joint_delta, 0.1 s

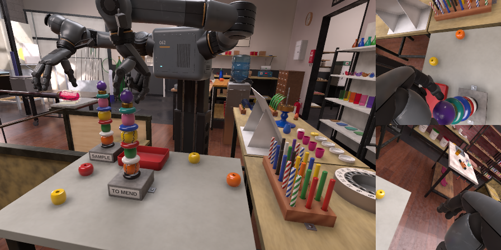R joints 49 87 -43 111 -109 63 -138, 552 -249 307, 0 0 -100, 100 0 0, 96, tips 17 -13 122, 29 106 123, 6 107 125, -18 107 121. L joints 84 49 -70 93 105 -102 -146, 578 100 310, 32 -25 -91, 82 -42 40, 28, tips 17 -16 123, 26 -76 125, 6 -44 75, -13 -41 67. Torso joints 792. Camera 1005 491 401, -86 -40 -31, -43 90 3

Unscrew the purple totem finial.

L503500497501493492440499t500500500i500500500m500500499r500501499
